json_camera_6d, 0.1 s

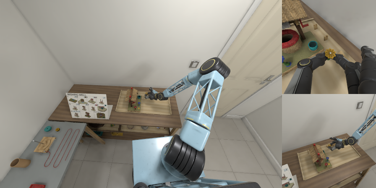R 71 8 1169, -54 -6 84, 69 -59 41, 0, tips 0 -12 175, 30 105 172, 0 11 178, -30 101 174. Camera 998, 0 -64 -76
{"arm": {"position": [0.071, 0.008, 1.169], "rotation": [-0.473, -0.802, -0.365, 0.694, -0.594, 0.407], "gripper": 0.000, "thumb": [0.000, -0.012, 0.175], "index": [0.030, 0.105, 0.172], "middle": [0.000, 0.011, 0.178], "ring": [-0.030, 0.101, 0.174]}}

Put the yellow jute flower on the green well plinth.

{"arm": {"position": [0.057, 0.049, 1.132], "rotation": [-0.473, -0.802, -0.365, 0.692, -0.595, 0.409], "gripper": 0.000, "thumb": [0.000, -0.003, 0.172], "index": [0.030, 0.102, 0.173], "middle": [0.000, -0.003, 0.171], "ring": [-0.030, 0.098, 0.175]}}
